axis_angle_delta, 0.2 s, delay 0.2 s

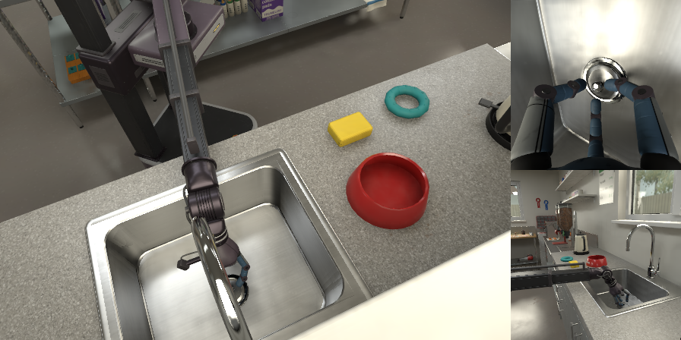R 601 -764 37, 29 -39 -87, -20 87 -46, 32, tips 0 -25 146, 20 12 147, -20 12 147. Camera 799 -944 917, -25 50 -83, 93 37 -6

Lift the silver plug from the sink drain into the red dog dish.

position: 0.1 -0.3 -0.9; rotation: 0.81 0.59 0.00 4.8; gripper: 3.2; thumb: 0.0 0.0 -0.1; index: 0.0 0.0 0.0; middle: 0.0 0.0 0.0
